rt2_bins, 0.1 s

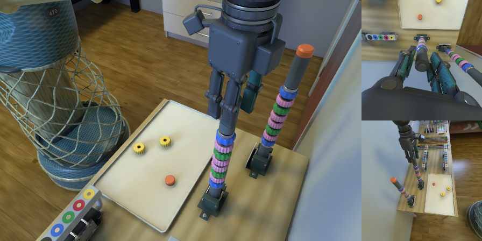R 924 -225 373, 1 0 -100, 30 95 0, 37. Camera 995 -513 663, -33 57 -75, 87 49 -2

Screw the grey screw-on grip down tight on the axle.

0 128 128 128 129 128 168 171
